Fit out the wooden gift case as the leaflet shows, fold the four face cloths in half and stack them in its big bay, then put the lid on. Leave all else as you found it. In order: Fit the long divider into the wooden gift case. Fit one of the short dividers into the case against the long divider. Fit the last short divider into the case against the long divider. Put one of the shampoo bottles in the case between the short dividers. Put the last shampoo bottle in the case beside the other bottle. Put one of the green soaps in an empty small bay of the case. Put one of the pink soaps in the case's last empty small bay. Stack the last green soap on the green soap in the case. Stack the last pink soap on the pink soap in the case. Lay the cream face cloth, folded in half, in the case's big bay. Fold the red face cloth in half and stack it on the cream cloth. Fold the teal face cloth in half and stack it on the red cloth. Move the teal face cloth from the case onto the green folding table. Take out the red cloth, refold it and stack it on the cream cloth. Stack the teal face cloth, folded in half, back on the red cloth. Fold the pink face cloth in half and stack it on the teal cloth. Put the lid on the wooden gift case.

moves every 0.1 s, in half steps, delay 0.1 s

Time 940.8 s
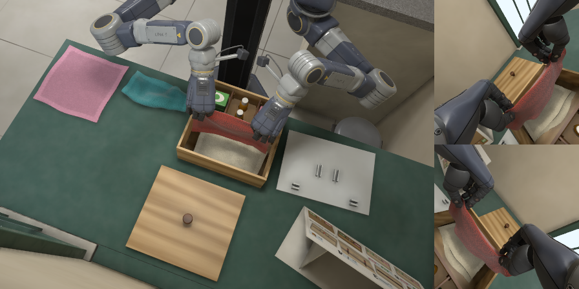C568 R506723358500600499501499400000t515531624i521547624m503546625r487547622l472549609e437703408 L543723345500600499563501578001t516469624i523453624m505453626r487453622l473451609e627711378

R505510507 L505510507502500498500
hold
hold
hold
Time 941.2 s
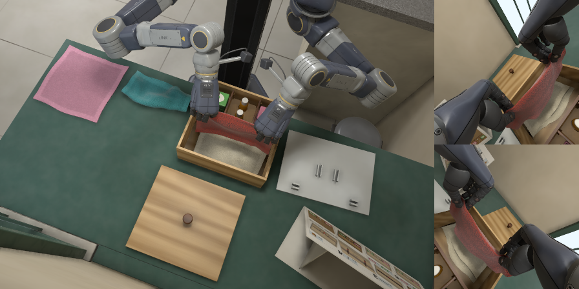C568 R507725359501600500501500400000t515531624i521547624m503546625r487547622l472549609e437704408 L544725346500600500563500578001t516469624i523453624m505453626r487453622l473451609e628712379

hold
R498500504 L498500504
R496500504 L496500504
hold
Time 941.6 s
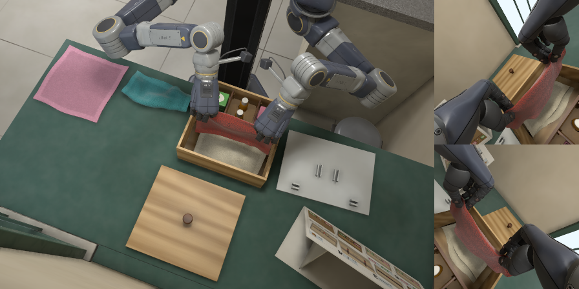C568 R507725359501600500501500400000t515531624i521547624m503546625r487547622l472549609e437704408 L544725346501600500563500578001t516469624i523453624m505453626r487453622l473451609e628712379

hold
hold
hold
hold
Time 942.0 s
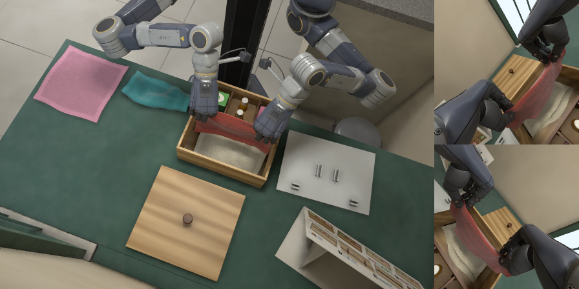C568 R507725359501600500501500400000t515531624i521547624m503546625r487547622l472549609e437704408 L544725346501600500563500578001t516469624i523453624m505453626r487453622l473451609e627712379

hold
R499510508 L501510508
R503524512500500502500 L505524513500502502500
R506532517 L508532517
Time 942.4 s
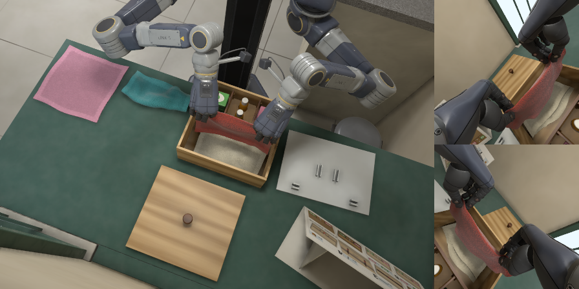C568 R507727359500600500502500400000t515531624i521547624m503546625r487547622l472549609e437706408 L544727347500600500563500578001t516469624i523453624m505453626r487453622l473451609e628714380

R510534519 L508534519e516524520
R508538521 L508536519
R508538521 L508536521
R506536523 L508536523
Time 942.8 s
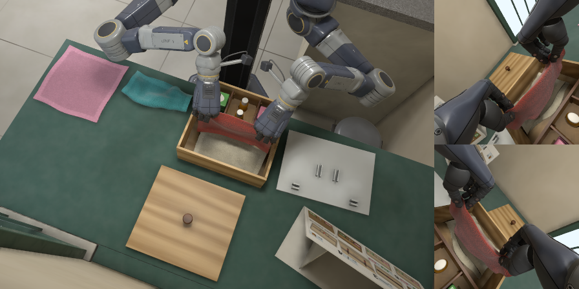C568 R509735363500600500501500400000t515531624i521547624m503546625r487547622l472549609e437710409 L546735350500600500564500577001t516469624i523453624m505453626r487453622l473451609e632720385

R507532525e493514505 L507534525
R509528531 L509526529
R510520535 L512520536
R512516538 L512516538
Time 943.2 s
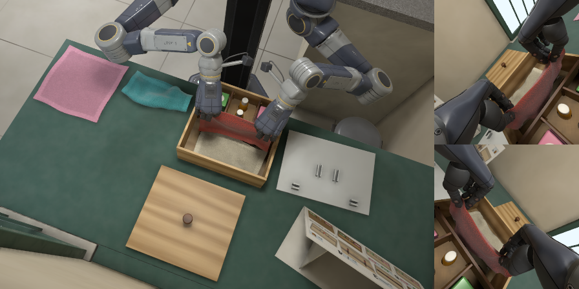C568 R511742369500600500501500400000t515531624i521547624m503546625r487547622l472549609e436713409 L548742356499600500563500577001t517469624i523453624m505453626r487453622l473451609e635726390

R510514537 L510516535
R509514531 L509514529e512508521
R506512521 L506510523
R503506512 L503504512
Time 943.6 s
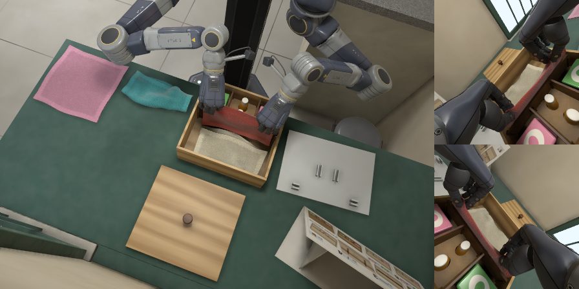C568 R513745375500600500501500400000t515531624i521547624m503546625r487547622l472549609e437715409 L550745362500600500563500577001t516469624i523453624m505453626r487453622l473451609e637729395

hold
hold
hold
hold
hold
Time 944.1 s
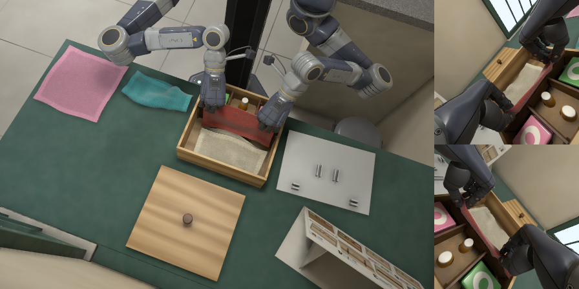C568 R514746376500600500501500400000t515531624i521547624m503546625r487547622l472549609e438716409 L551746363500600500563500577001t516469624i523453624m505453626r487453622l473451609e637729395

hold
R500506504 L499506506
R499514506 L501514506
R498518502 L500518500
R495516491498500500500 L497516494498500500500
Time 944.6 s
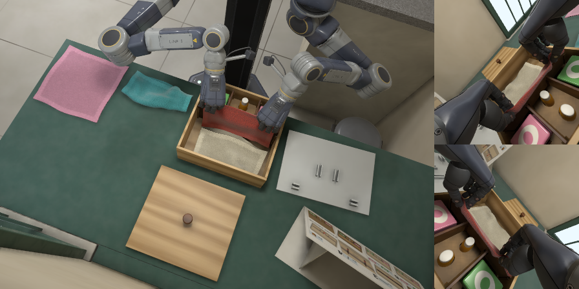C568 R514748376500600500501500400000t515531624i521547624m503546625r487547622l472549609e437717409 L551748363499600500564500577001t517469624i523453624m505453626r487453622l473451609e637731397

R492514483 L494514485
R490512479498500500500e491500507 L490512479498500500500
R490512477496500502500 L490512477496500502500
R490514479494500501500 L490514479494500501500
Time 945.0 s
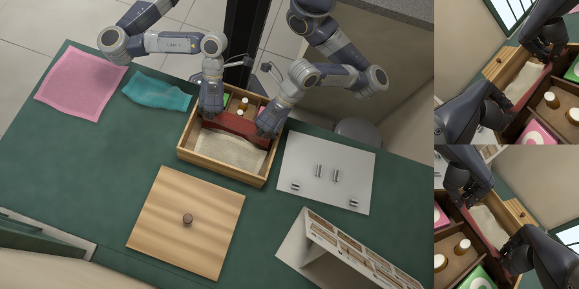C568 R512751371499600498501498400000t515531624i521547624m503546625r487547622l472549609e436718411 L549751359499600498564502577001t517469624i523453624m505453626r487453622l473451609e636733396

R492516481494500501500 L492514479494500501500
R492516481494500501500 L492516481494500501500
R490516481492500503500 L492518481492500503500
R490516481492500503500 L492518481492500503500
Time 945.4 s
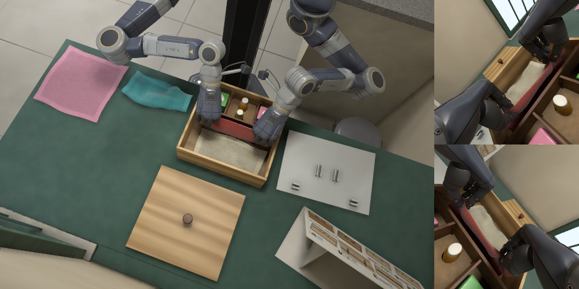C568 R510755366498600493502493400000t515531624i521547624m503546625r487547622l472549609e435720412 L547755354498600494563506577001t517469624i523453624m505453626r487453622l473451609e635736397

R492518481494500501500 L492516481494500503500e497510506
R492518481494500501500 L492516481494500501500
R492518481494500503500 L492518481492500501500
R492518481492500503500 L492518481492500503500
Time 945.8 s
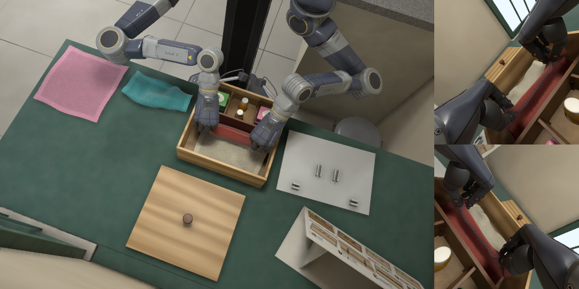C568 R508759361496599489502489401000t515531624i521547624m502546625r487547622l472549609e434722413 L546759349496599489563511577001t517469624i523453625m505453626r487453622l473451609e634739398

R492518483492500503500e495504506 L492518481492500503500
R492518483490500503500e495504506 L494518481492500503500
R492518483490500503500e497508506 L494518483490500503500
R492520483490500503500e497510506 L492518483490500503500
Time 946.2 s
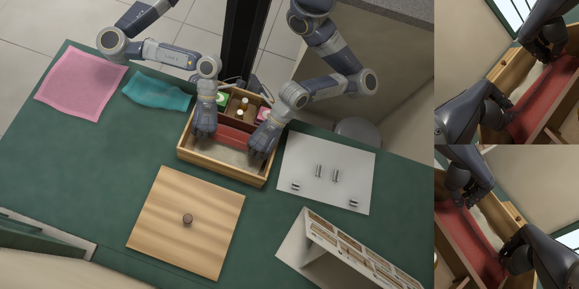C568 R507764357493598482502482402000t515531624i521547625m502546625r487547622l472549609e433723414 L544764344494598482563518576001t517469624i523453625m505453626r487453622l473451609e633743401

R492520483490500503500 L492520483489500505500
R494520483490500503500 L494520483489500505500
R494516485490500503500 L494516485490500503500
R495510487490500503500 L495510487490500503500
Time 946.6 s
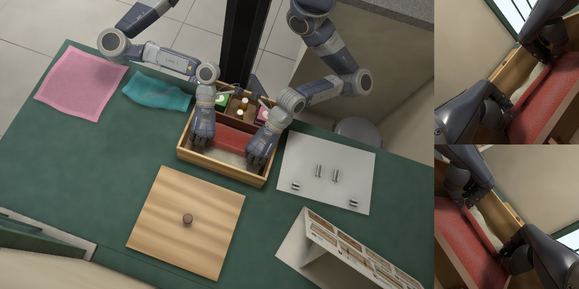C568 R505768352491596475503475403000t515531624i521547625m502546625r487547622l472549609e433725415 L542768339491596475562525574001t517469624i523453625m505453626r487453622l473451609e631747404

R495500489487500505500 L495500489485500504500
R495492491483500506500 L495492491483500506500
R497488494483500506500 L497488494483500506500
R498490496485500504500 L498488496487500505500
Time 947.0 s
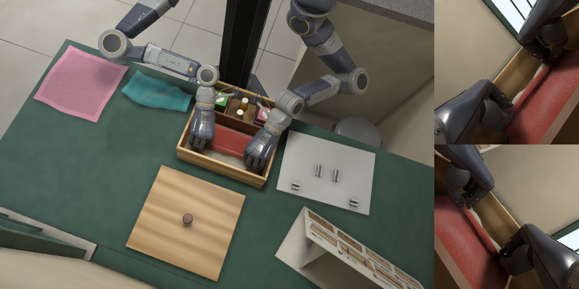C568 R504767350487593465504465406000t515532624i521547625m502546625r487547622l472549609e434726416 L541767337488593465561535571001t517469624i523453625m505452626r487453622l473451609e630751409

L498494500492500503500
R498498502 L498498502
hold
hold
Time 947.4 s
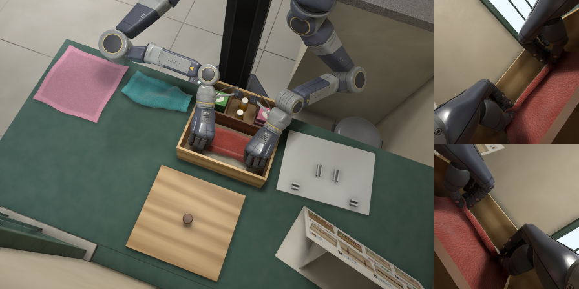C568 R504766349487591462504462408000t515532624i521547625m502546625r487547622l472549609e434727416 L541766336486591461561539570001t517468624i523453625m505452626r487453622l473451609e630752411

R498498500498500500500 L500498500
R498498498496502500500 L498498496498500500500
R496498496 L496498496
Rt502525491e500492496
Rt502520493i499492496m502497497r500503500l500503500 Lt500480494i497508496m499504497r500497500l499498500
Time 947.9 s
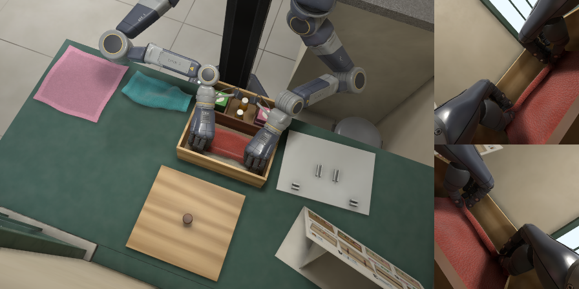C568 R504766348486591460503460408000t515532624i521547625m502546625r487547622l472549609e434726415 L541766335486591461561539569001t517468624i523453625m505452626r487453622l473451609e630752410

R502500504t500512498i500502499m502505499r500507500l499506500 L500500504t499488498i498499499m499496498r500492500l499494500
R501500508t500500501i500512501m501514500r500515500l499514500 L501500506t499500500i499491500m499490498r500486500l500489500
R503500510502498500500t499503501m501509500r500508500l500507500 L503500510502500498500t499497501i499490501m500491500r501492500l500493500
R503498512504500498500t499492500i499516499m501515499r500513500l501511500 L503498512504500498500t499508501i499483500m501484500r501489500l500488500
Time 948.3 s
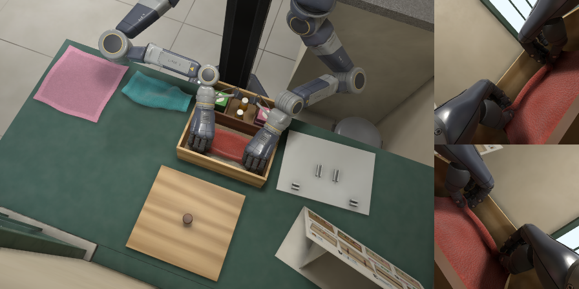C568 R504766349486591460504461408006t516534624i521555625m504556625r487557622l471558609e434726415 L541766336486591461561539569005t516465624i522445625m504445624r487443622l472443609e630752410

R503496512504500498500t500498500i500506500m500505500r500503500l501504500 L503496512504500498500t499503501i499492500m500493501r500495500l500494500
R503496510504500498500t500490500i500509500m500510500r500510500l501510500 L505496513504500498500t500511500i500490499m500489500r500488500l500489500
R503496510504500498500t500496500i500502500m500502500r500504500l500506500 L503496510504500498500t500503499i500500499m500499500r500496500l500496500
R503494510506500497500t500489500i500510500m500510500r500510500l500511500 L501494510506500499500t500510500i500492500m500492500r500490500l500490500
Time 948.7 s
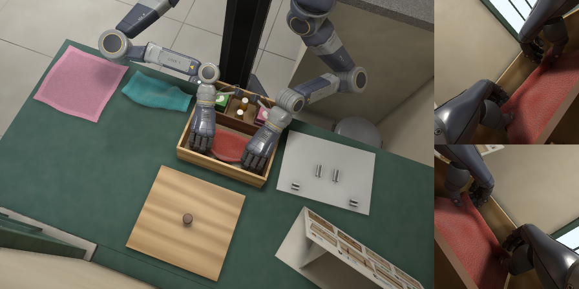C568 R505766351487592464503464407024t515528625i521567625m504567625r487566622l472567609e434726415 L542766338488592464561536571025t515473625i521432625m504433625r488433622l472432610e631751410

R503494510508500497500t500497500i500502500m500502500r500503500l500504500 L501492510508500497500t500502500i500499500m500498500r500498500l500496500e506482479
R501492508508500497500t500490500i500509500m500509500r500510500l500510500 L501492510508500497500t500510500i500490500m500490500r500490500l500489500e506480479
R501494508508500497500t500492500i500507500m500507500r500508500l500508500 L503494508508500497500t500508500i500492500m500492500r500492500l500491500
R501494506506500499500 L501496506506500497500t500508500
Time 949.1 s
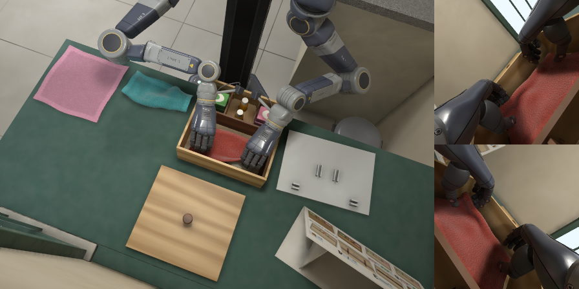C568 R505765353490595469503469405040t515520625i521574625m504574625r487575622l472577610e433725415 L542765340489595469562530573039t515480625i521426625m504426625r488425622l472423610e632748406

R501496506504500498500 L500496504504500498500m500497500
Rm500501500
L500498502502500500500
hold
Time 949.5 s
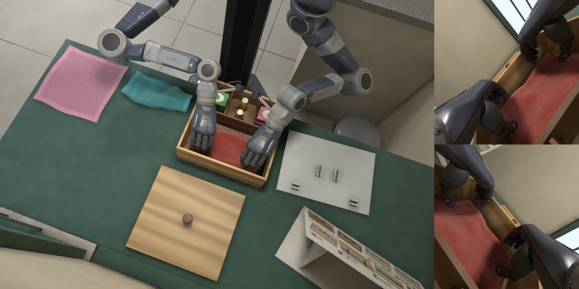C568 R506764354491595472502472404049t515515624i521579625m504579625r487579622l472581609e434725415 L543764341490596472562528573049t515486625i521421625m504421625r488421622l472418610e632747405

hold
R498486502504500498500 L500486504502500498500
R498470502508500499500 L500470504506498497500
R498458502510500497500e499470490 L500458502509498495500
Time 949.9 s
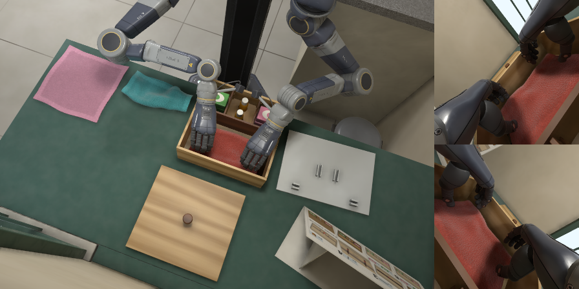C568 R505762354491596474502474403050t515514624i521579625m504579625r487580622l472582609e433724415 L543762341491596474562526574050t515486625i521421625m504421625r488421622l472418610e632744402

R500450500512500497500 L500450500511500495500
R498446498515500496500 L498446498513500495500
R498446496515500494500 L496446498515500496500
R494446495515500494500 L492446497515500496500e487442448
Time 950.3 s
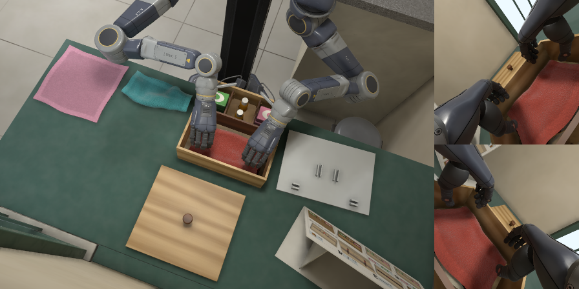C568 R505752353494598484501484401050t515514624i521579625m504579625r487580622l472582609e434717412 L543752340495598483562517576050t515486625i521421625m504421625r488421622l472418610e631735391

R490448497515500496500 L490448497515500494500
R486450500513500495500 L484450498515500496500
R480456502513500495500e490472503 L478454500513500495500
R478462500510500497500 L480462502508500497500
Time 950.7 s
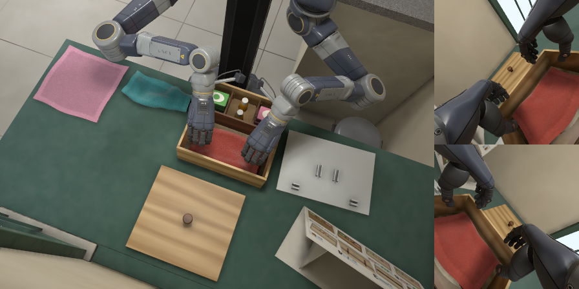C568 R503741353498600494501494400050t515514624i521579625m504579625r487580622l472582609e433711412 L540741340498600494563506578050t515486625i521421625m504421625r488421622l472418610e626723381

R484470500506500497500 L484470502506500497500
R492484503 L492482503
hold
R500498502 L500500502
